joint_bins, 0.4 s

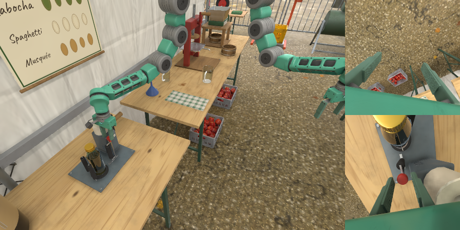R joints 59 -2 32 57 152 99 130, 266 -668 180, 8 -6 -99, -64 -77 -1, 41. L joints 19 19 9 80 128 138 109, 502 409 313, 0 0 -100, 0 -100 0, 104. Torso joints 532. Base. Camera 1023 -486 903, -75 17 -64, 23 97 -2

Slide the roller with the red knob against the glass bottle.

128 132 122 123 132 118 132 101 128 128 128 128 128 128 128 255 128 128 128 128
